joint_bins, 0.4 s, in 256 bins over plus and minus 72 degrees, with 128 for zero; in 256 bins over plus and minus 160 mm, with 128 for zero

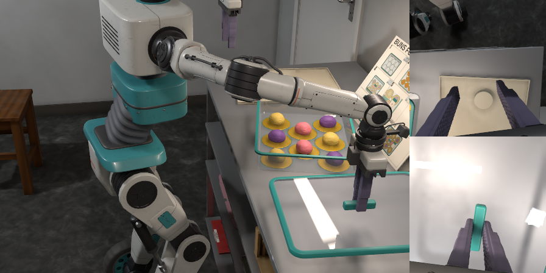R joints -22 101 2 69 -73 75 -1, 356 -666 70, 0 0 -100, -33 -94 0, 17. L joints 97 47 -79 109 100 -103 54, 419 199 198, 0 0 -100, 17 98 0, 66. Torso joints 332. Base. Camera -455 -1537 901, 36 79 -49, 91 -41 0

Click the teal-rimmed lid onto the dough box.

156 133 117 150 124 140 133 0 128 128 128 128 128 128 128 131 128 128 128 128
